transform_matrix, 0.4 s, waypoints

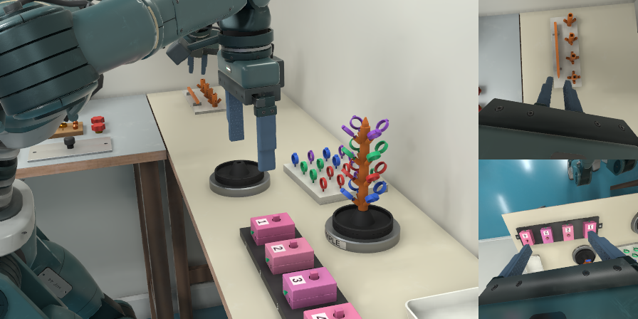R 315 -362 227, 0 0 -100, 0 100 0, 110. L 465 515 127, 4 49 -87, 93 -34 -14, 22. Base. Camera 73 -1092 515, 27 89 -37, 95 -31 -5
right matrix: -1.000 -0.001 0.000 0.315 -0.001 1.000 0.000 -0.362 0.000 0.000 -1.000 0.227; gripper: 0.110
left matrix: 0.364 0.931 0.043 0.465 0.803 -0.336 0.492 0.515 0.472 -0.145 -0.870 0.127; gripper: 0.022
base: 0.000 0.000 0.000

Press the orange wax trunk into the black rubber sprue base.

left matrix: 0.070 0.996 0.049 0.476 0.815 -0.086 0.572 0.621 0.575 0.000 -0.818 0.081
